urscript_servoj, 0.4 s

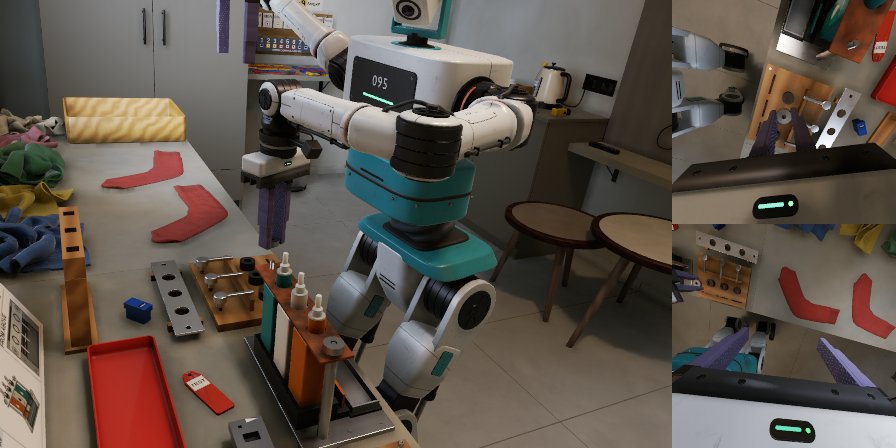R joints 147 57 -104 106 130 -113 53, 330 -283 1194, 0 0 -100, 0 -100 0, 128. L joints 91 25 -91 108 -89 89 13, 397 59 913, 0 0 -100, 94 34 0, 25. Torso joints 345. Base. Camera 845 885 1362, -53 -75 -40, -84 54 10
servoj([2.5593, 0.9929, -1.8227, 1.8466, 2.2625, -1.9782, 0.9318]) # right
rq_move(0) # right
servoj([1.5883, 0.4402, -1.5839, 1.8860, -1.5599, 1.5569, 0.2264]) # left
rq_move(205) # left
set_torso([0.345])
set_base([0.000, 0.000, 0.0000])

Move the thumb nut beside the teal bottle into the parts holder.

servoj([2.5585, 0.9938, -1.8231, 1.8483, 2.2621, -1.9768, 0.9322]) # right
servoj([1.5514, 0.3345, -1.6329, 1.8726, -1.6121, 1.5053, -0.5623]) # left
rq_move(255) # left
set_base([0.000, 0.000, 0.0003])
